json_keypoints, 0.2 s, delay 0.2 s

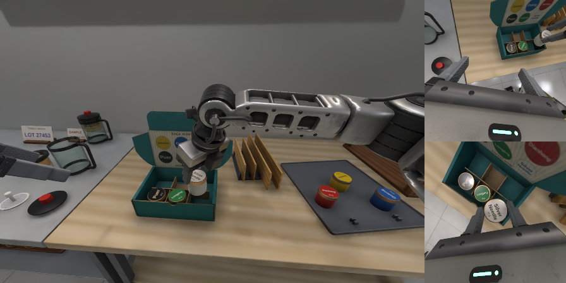R 453 20 140, 27 23 -94, 66 -75 0, 51. L 380 294 237, 55 -32 -77, -50 -86 0, 110. Base. Camera 131 -5 417, 87 -5 -49, -5 -100 0
{"right": {"points": [421.2, -7.7, 252.6, 430.2, 46.7, 140.3, 476.6, -6.6, 140.4]}, "left": {"points": [313.4, 332.4, 328.8, 347.2, 237.6, 236.7, 412.6, 349.9, 236.8]}, "base": [0.0, 0.0, 0.000]}

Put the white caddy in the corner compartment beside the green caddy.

{"right": {"points": [425.2, -8.3, 212.5, 434.7, 45.1, 100.3, 479.6, -5.6, 100.3]}, "base": [-0.1, 0.0, 0.000]}
